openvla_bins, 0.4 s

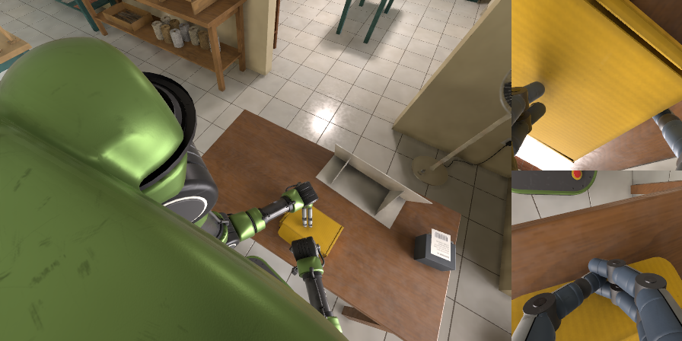R 176 347 928, -18 17 97, -75 -66 -2, 0, tips 0 1 142, 12 1 145, -12 2 144. L 237 192 971, 21 70 68, 18 -71 68, 107, tips 0 64 145, 12 -60 147, -12 -60 147. Base. Camera 1810, 0 -48 -88

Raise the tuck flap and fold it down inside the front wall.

119 132 111 128 128 128 0 128 116 134 128 137 133 128 138 133 128 129 129 133 133 125 209 128 127 128 128 128 128 128 128 128 128 128 128
